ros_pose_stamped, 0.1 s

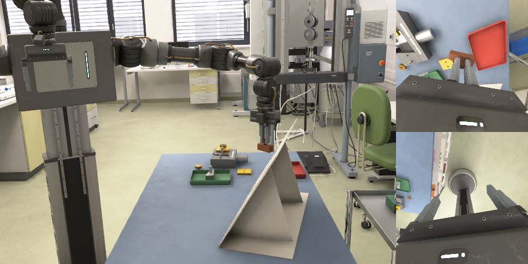R 379 -79 413, 0 0 -100, 0 -100 0, 110. L 389 689 123, -1 -1 -100, 90 44 -1, 11. Base. Camera 1673 -185 562, -88 40 -25, 42 90 -4
right_pose: {position: {x: 0.3789, y: -0.0794, z: 0.4135}, orientation: {x: 1.000, y: 0.000, z: 0.000, w: 0.000}}
right_gripper: {position: 0.1100}
left_pose: {position: {x: 0.3892, y: 0.6886, z: 0.1228}, orientation: {x: 0.528, y: 0.849, z: -0.006, w: 0.001}}
left_gripper: {position: 0.0112}
base: {forward: 0.0000, left: 0.0000, turn_left: 0.000}

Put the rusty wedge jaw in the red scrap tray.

right_pose: {position: {x: 0.3787, y: -0.0803, z: 0.4132}, orientation: {x: 1.000, y: 0.000, z: 0.000, w: 0.000}}
left_pose: {position: {x: 0.4199, y: 0.7124, z: 0.1175}, orientation: {x: 0.572, y: 0.820, z: -0.002, w: 0.001}}
left_gripper: {position: 0.0004}
base: {forward: 0.0002, left: 0.0000, turn_left: 0.000}
